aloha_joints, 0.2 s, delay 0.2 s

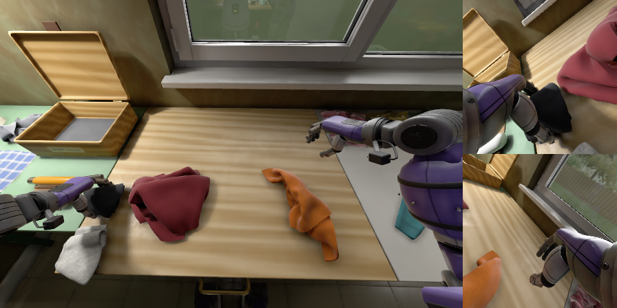R joints 32 43 8 124 58 -76 -5, 471 -263 932, 16 8 -98, 87 46 18, 40, tips 15 19 124, 21 74 126, 4 74 125, -12 75 122. L joints 96 102 -112 121 25 -22 62, 350 419 811, 3 0 -100, -100 1 -3, 85, tips 15 3 124, 21 -97 126, 4 -97 125, -13 -97 121. Torso joints 420. Base. Head 0 53. Camera 165 0 1293, 61 0 -80, 0 -100 0
[1.675, 1.782, -1.947, 2.108, 0.431, -0.382, 1.083, 0.88, 0.015, 0.003, 0.124, 0.021, -0.097, 0.126, 0.004, -0.097, 0.125, -0.013, -0.097, 0.121, 0.554, 0.755, 0.133, 2.167, 1.006, -1.335, -0.095, 0.42, 0.015, 0.019, 0.124, 0.021, 0.074, 0.126, 0.004, 0.074, 0.125, -0.012, 0.075, 0.122, 0.420, 0.000, 0.000, 0.000, 0.000, 0.919]

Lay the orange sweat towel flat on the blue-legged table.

[1.548, 1.837, -1.620, 2.149, 0.987, -0.497, 0.605, 0.88, 0.015, 0.003, 0.125, 0.021, -0.097, 0.126, 0.004, -0.097, 0.125, -0.013, -0.097, 0.121, 0.554, 0.754, 0.132, 2.165, 1.004, -1.334, -0.096, 0.42, 0.015, 0.019, 0.124, 0.021, 0.074, 0.126, 0.004, 0.074, 0.126, -0.012, 0.075, 0.121, 0.421, 0.000, 0.000, 0.000, 0.000, 0.918]
